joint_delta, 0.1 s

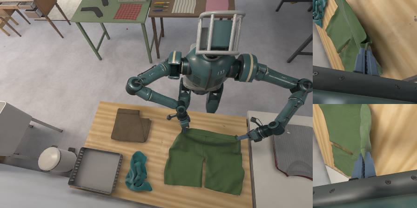R joints 114 40 -126 132 -120 54 -11, 408 -110 984, 43 18 -89, -81 -35 -46, 3. L joints 53 77 -62 114 111 -55 -124, 417 237 988, 18 -65 -74, -48 60 -64, 3. Torso joints 439. Base. Camera 715 -135 2035, -41 -17 -90, -15 98 -11

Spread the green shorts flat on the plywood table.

R467490489528463517506497 L470521484535473515448497
